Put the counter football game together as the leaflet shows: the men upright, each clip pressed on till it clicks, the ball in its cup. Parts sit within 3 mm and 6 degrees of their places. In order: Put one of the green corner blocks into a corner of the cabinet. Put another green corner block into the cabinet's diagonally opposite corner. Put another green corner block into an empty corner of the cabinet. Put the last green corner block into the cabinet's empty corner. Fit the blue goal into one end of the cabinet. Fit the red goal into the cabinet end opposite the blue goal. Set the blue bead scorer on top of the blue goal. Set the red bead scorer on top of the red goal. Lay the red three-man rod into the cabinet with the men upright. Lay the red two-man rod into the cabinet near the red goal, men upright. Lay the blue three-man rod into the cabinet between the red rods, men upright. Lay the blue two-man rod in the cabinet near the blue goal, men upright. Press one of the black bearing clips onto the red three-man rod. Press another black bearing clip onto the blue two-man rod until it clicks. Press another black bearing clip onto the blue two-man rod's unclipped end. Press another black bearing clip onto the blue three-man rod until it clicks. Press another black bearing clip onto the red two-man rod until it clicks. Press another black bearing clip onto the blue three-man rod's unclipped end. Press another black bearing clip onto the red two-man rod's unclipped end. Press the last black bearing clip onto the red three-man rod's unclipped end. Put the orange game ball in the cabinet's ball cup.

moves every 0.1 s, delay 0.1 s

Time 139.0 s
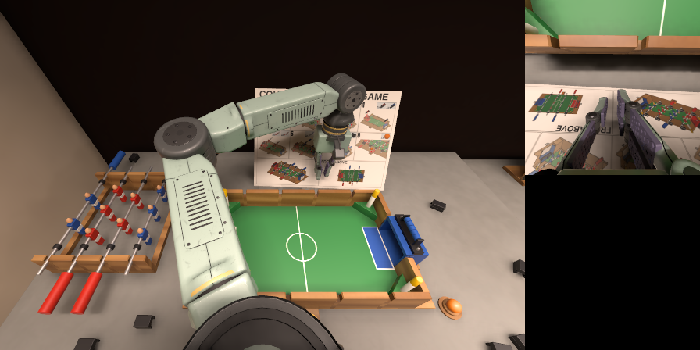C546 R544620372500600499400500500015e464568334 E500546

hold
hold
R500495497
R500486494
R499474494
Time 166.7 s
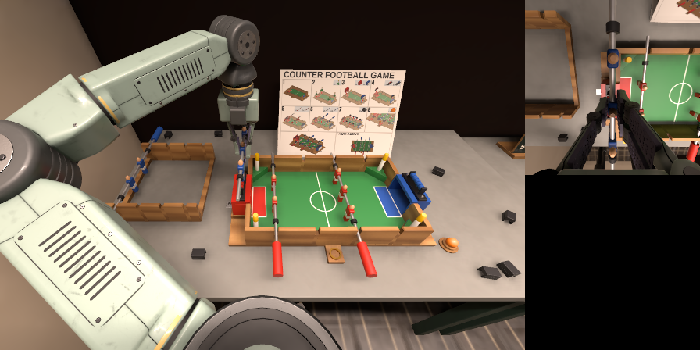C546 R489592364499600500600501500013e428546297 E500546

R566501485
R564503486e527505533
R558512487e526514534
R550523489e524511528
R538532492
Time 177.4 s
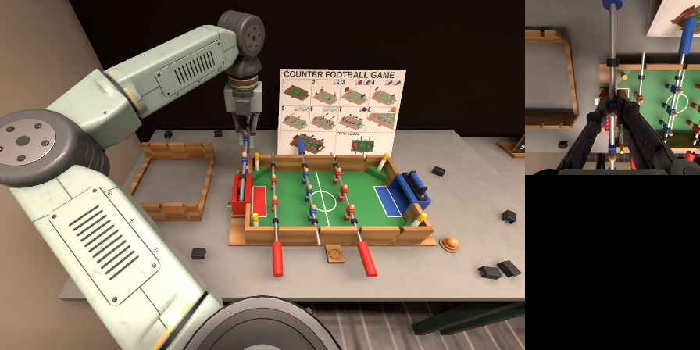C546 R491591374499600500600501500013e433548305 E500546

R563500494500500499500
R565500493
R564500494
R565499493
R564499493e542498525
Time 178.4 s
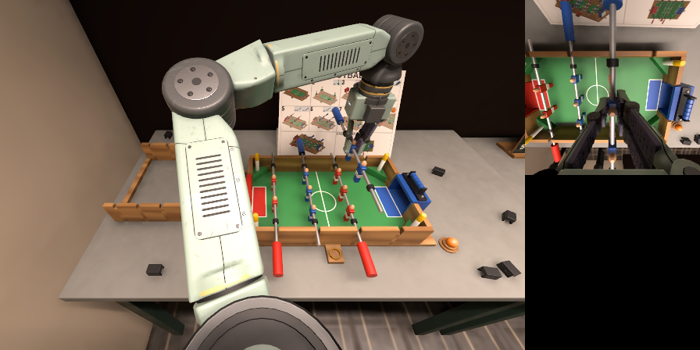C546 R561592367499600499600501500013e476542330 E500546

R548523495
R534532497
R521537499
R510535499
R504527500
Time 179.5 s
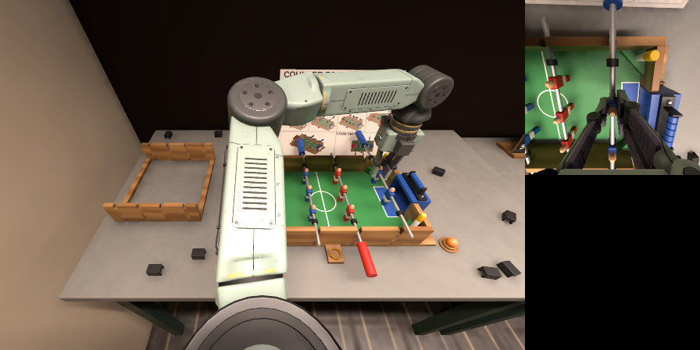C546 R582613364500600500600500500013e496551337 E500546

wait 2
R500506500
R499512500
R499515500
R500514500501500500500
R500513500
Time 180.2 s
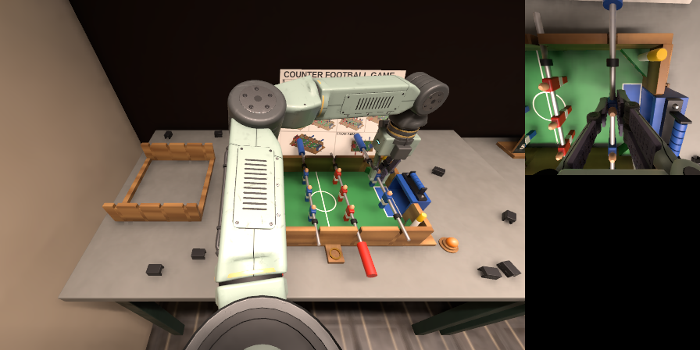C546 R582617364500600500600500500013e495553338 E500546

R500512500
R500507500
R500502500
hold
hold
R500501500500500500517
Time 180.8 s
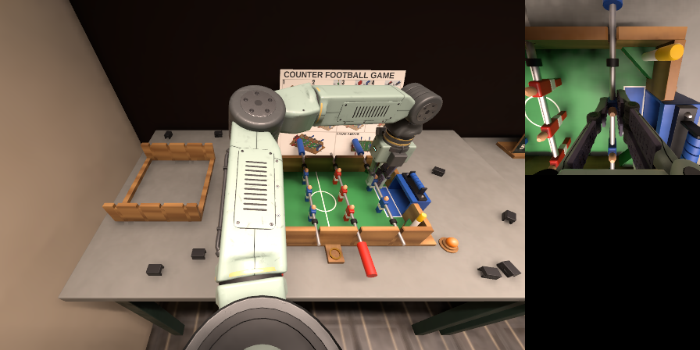C546 R582622364500600500600500500013e495555338 E500546

hold
hold
hold
hold
hold
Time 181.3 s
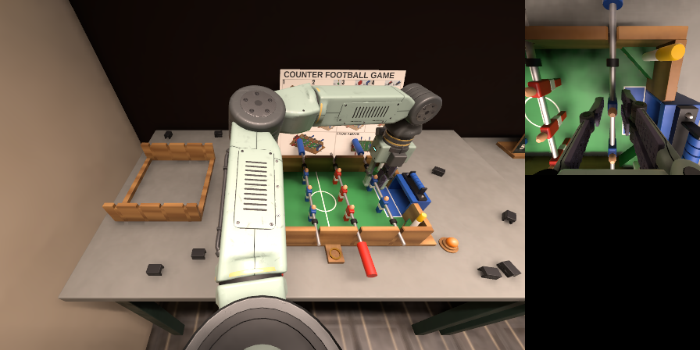C546 R582622364500600500600500500031e495555338 E500546

hold
hold
R500487500
R500473499
R503464495500505500500
R506462489500512500500
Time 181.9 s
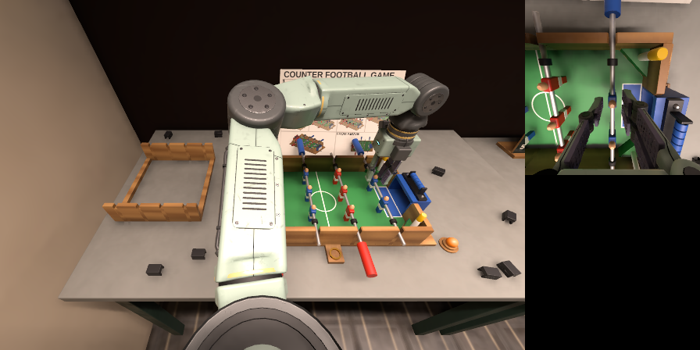C546 R582614364500600500600500499030e495553338 E500546

R511470481500520501500
R514482474500526501503
R516491471500530500503
R516496471500530500500
R516499472499530500500
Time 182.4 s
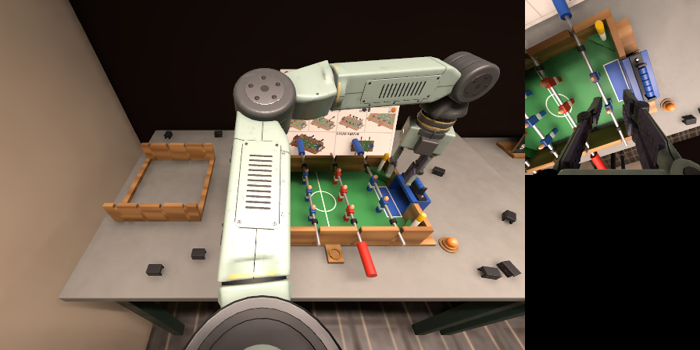C546 R589603352500600501590500456033e499548336 E500546

R517500473499530500500
R518501473500531500500
R519501474500530500500
R520500474500530500500
R520500476499530500503
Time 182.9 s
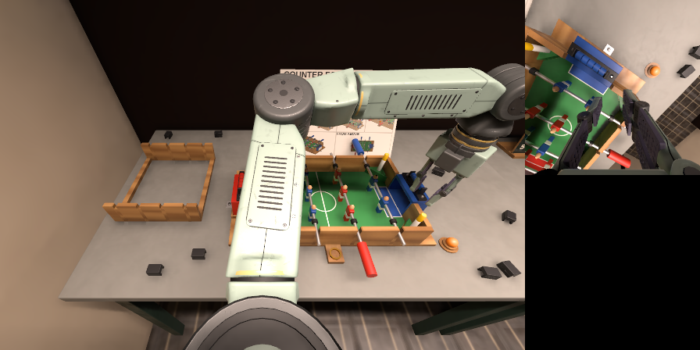C546 R597603339500600501557501418033e507550336 E500546

R521500477499530500500
R522500478500529500500
R523500478500530500500
R524500479500530499500
R524500481500530499500
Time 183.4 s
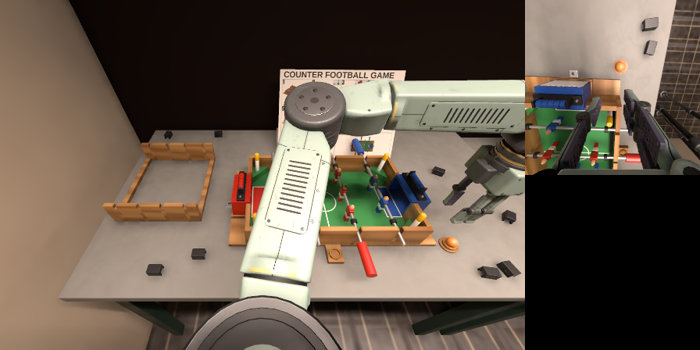C546 R610603325500600500498500400036e520552335 E500546

R525500481500530500500
R526500482500530500503
R527500483500530500500
R528500483500531500500
R528500484500530499500
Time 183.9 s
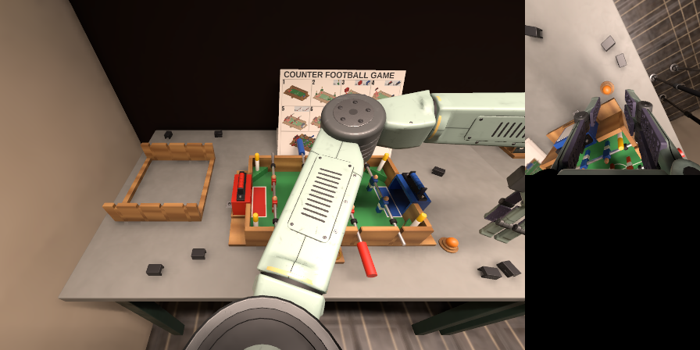C546 R624603315500600500445500417039e535555330 E500546

R529501486500530499500
R530502486500531500500
R530509486500530500500
R529517487500529499503
R524532489500525499500
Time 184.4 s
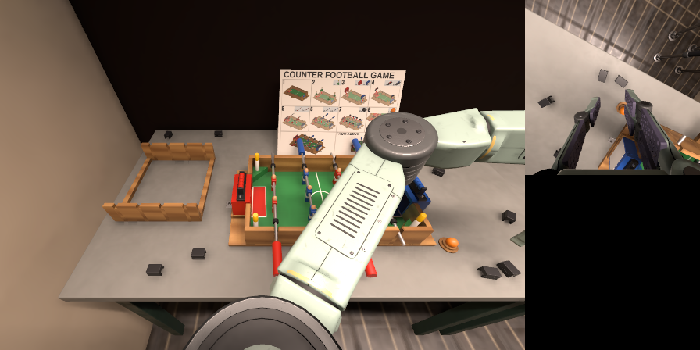C546 R640605307499600499408499460039e551558322 E500546

R518542492501518499500
R511541495500511499500
R505530498
R501515500500501500500
hold
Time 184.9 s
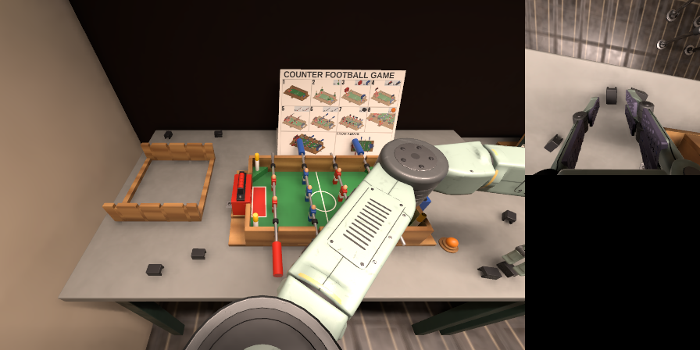C546 R647623304500600499402500482042e558568318 E500546

hold
hold
R500509502500501499500
R501519502500502500495
R501524502500501500500
R501520500
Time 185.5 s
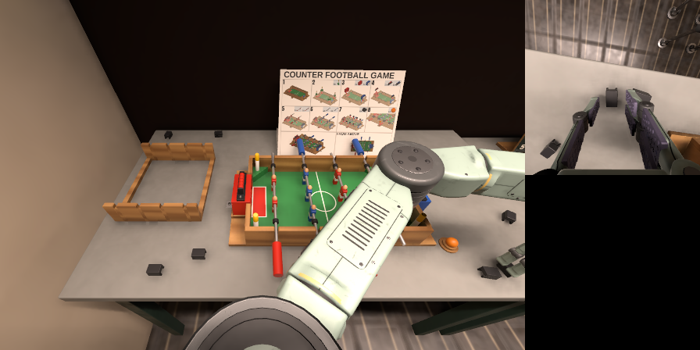C546 R647628305500600500401500484042e558571319 E500546

R499512500
hold
R500500500
R500500500500500500463
hold
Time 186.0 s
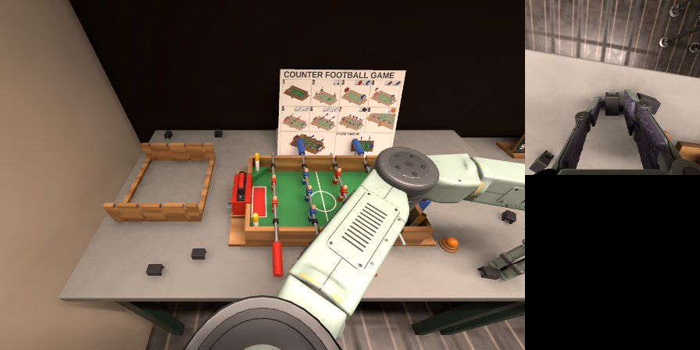C546 R647633305500600500401500484037e558573319 E500546

hold
hold
hold
hold
hold
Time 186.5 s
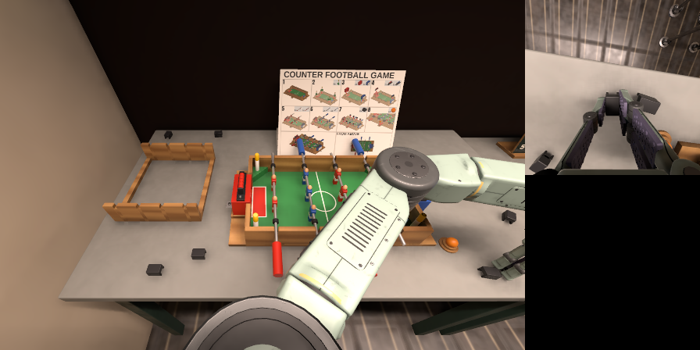C546 R647633305500600500401500484021e558573319 E500546

hold
hold
hold
R498488500500499500500
R493476500500497500500
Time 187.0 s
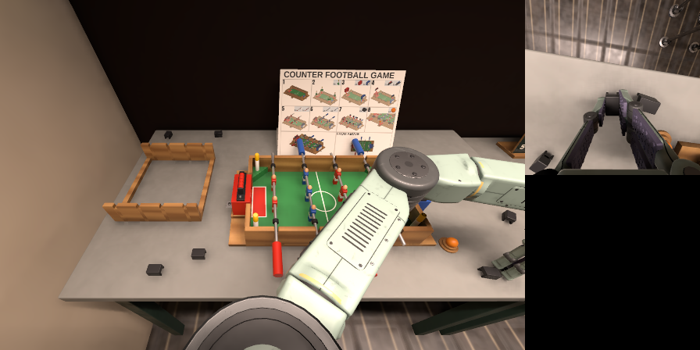C546 R647633305500600500401500484020e558573319 E500546

R478469501500491500500
R462469501500484500500e468485522
R449475502500478500500e457488527
R441483503499474501500
R438488505499473501500
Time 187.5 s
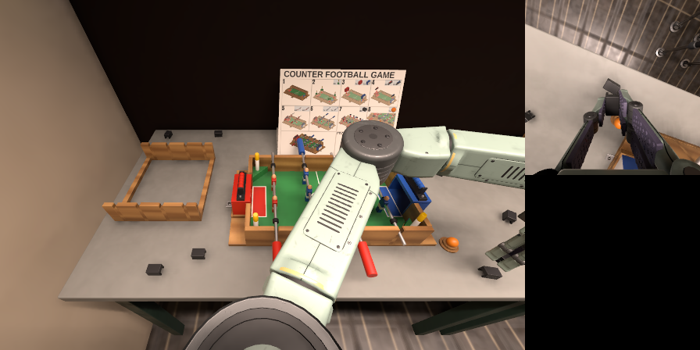C546 R629618305501600501409502458020e545566328 E500546

R437489506499473501500
R436489508499472502500
R438489511499472502500
R440489513499472501500
R438489515499472501500
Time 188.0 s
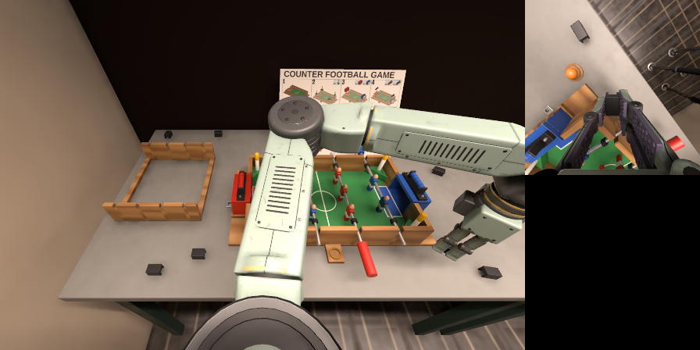C546 R599612309501600500437501423020e514560338 E500546

R439489517499473501500
R441490519499473501500e437496494
R444493519500474501500e439498490
R450497517500477501500e446499487
R464504513500483501500
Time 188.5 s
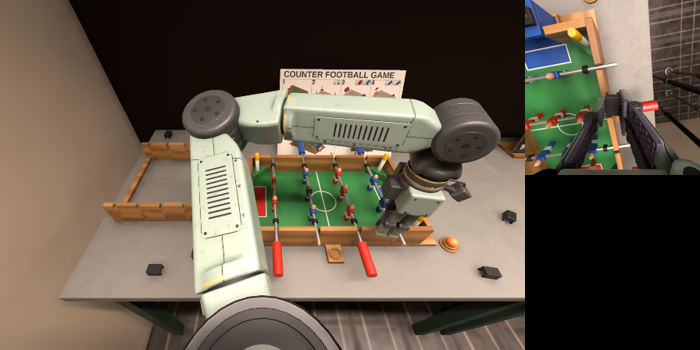C546 R565607319501600500486501401020e479556336 E500546

R478510508499489501500
R491508504
R498503501500499500500
R500500500
hold
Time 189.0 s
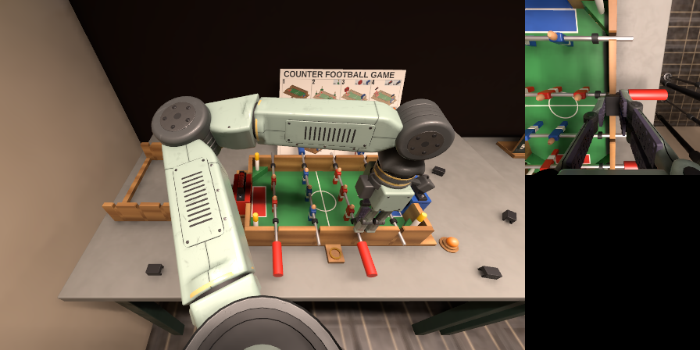C546 R556610322500600500500500400020e467558333 E500546

hold
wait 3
R502507499
R503513498
R502510501
R501503504501500500500
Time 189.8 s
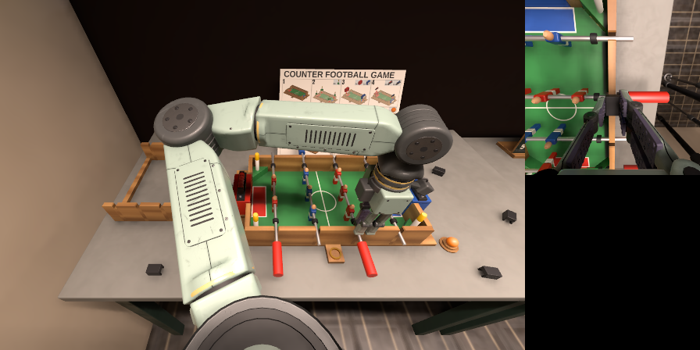C546 R557612321500600500500500400020e467559333 E500546

R500501504
hold
R500502501
R500505500
hold
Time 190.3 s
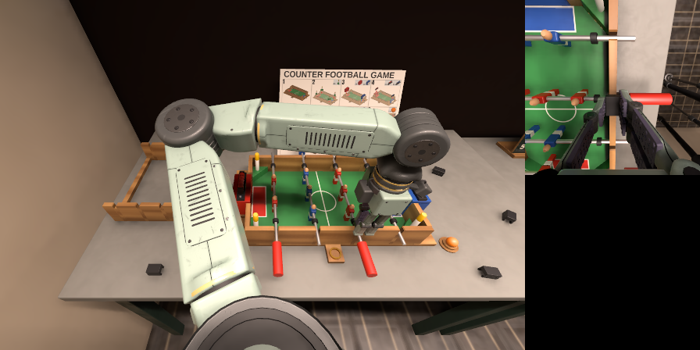C546 R557613322500600500500500400020e468559334 E500546

hold
hold
R501500500
hold
R501504500
R501508500
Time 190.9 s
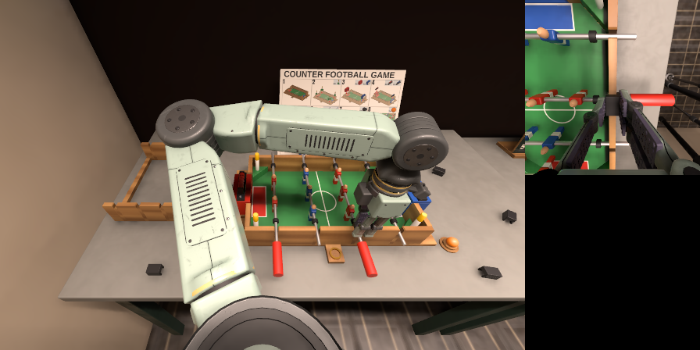C546 R557615322500600500500500400020e468559334 E500546

R501512500
R501515500
hold
R501515501
hold
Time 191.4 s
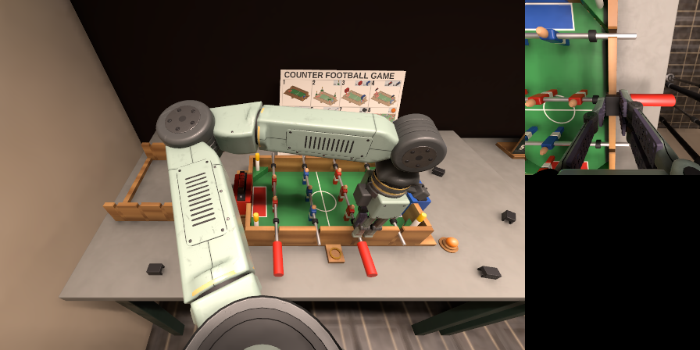C546 R557615322500600501500501400020e468560334 E500546

hold
R501507501
R501500501
R501498500
hold
hold
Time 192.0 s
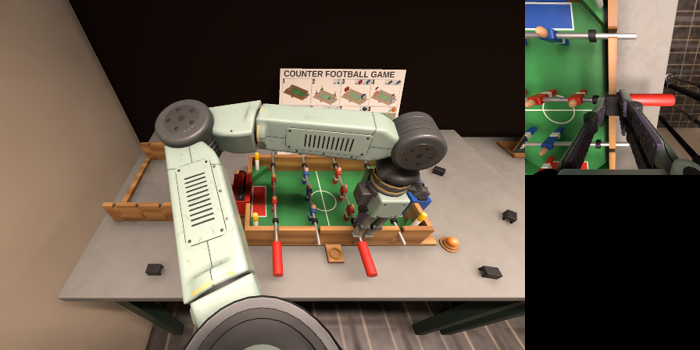C546 R557615322500600500500500400020e467559333 E500546

R502498500500500500516
hold
R501498500
hold
hold
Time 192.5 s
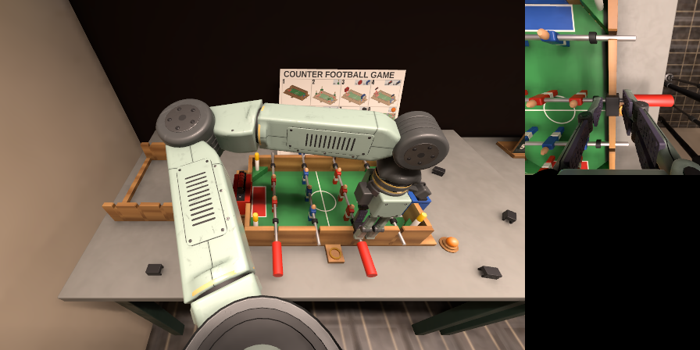C546 R557614322500600500500500400036e468559334 E500546

hold
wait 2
R501489500
R505478498500501500500
R517479492
R532486485500502500500
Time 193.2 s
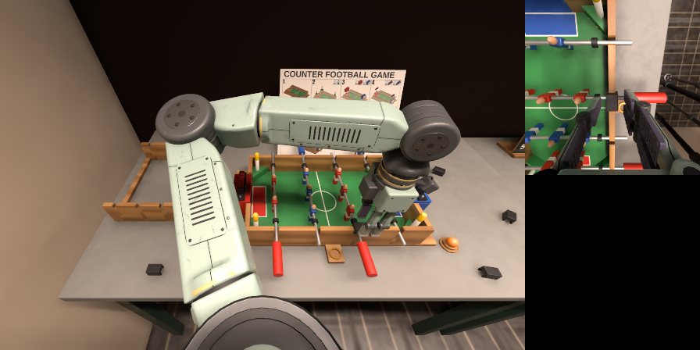C546 R559608321500600500500500400036e469557333 E500546

R546498480500503500500
R555507476500504500503e563497510
R559511477500504500500e567501507
R559512480500504500500e565503502
R560512483500504499500
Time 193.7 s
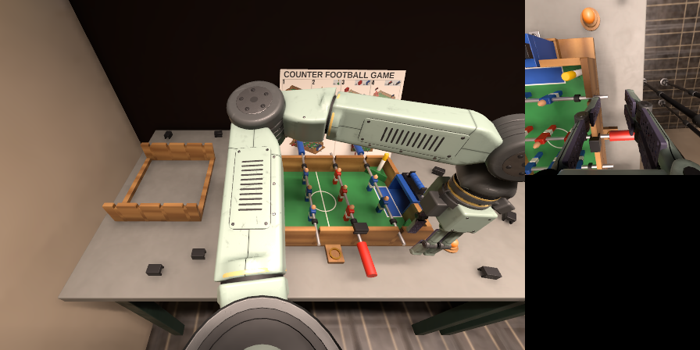C546 R583609311499600500494500400039e497553338 E500546

R561512485500504499500
R562512489500504499500
R563512492500504499500
R562514495500504499503
R555517497500503499500
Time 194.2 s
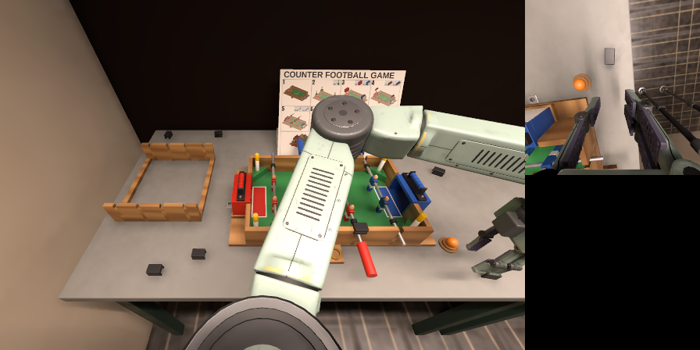C546 R619616303499600499486499401039e531557333 E500546

R539519498501502498500
R523518499
R509512501501501499500
hold
hold
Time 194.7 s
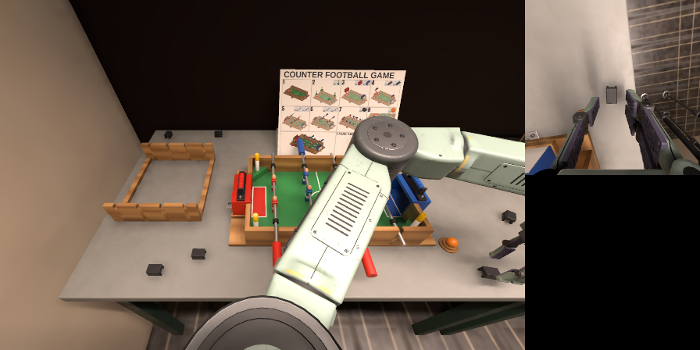C546 R634624302499600500483500402042e547562326 E500546

hold
R501510502500499499500
R502520502499499500495
R501524502499499500500
R500520501
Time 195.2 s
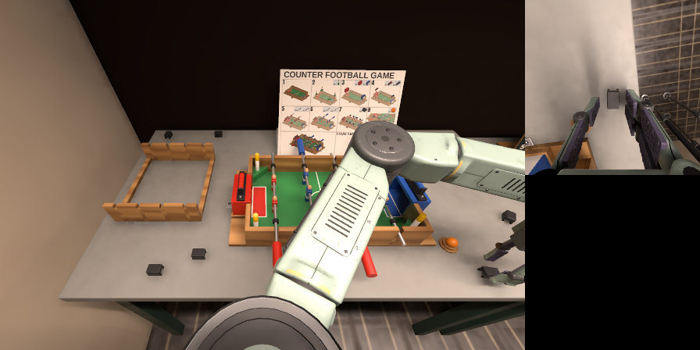C546 R635629303500600499484499401040e547565326 E500546

R499512500
hold
hold
R500499500500500500463
hold
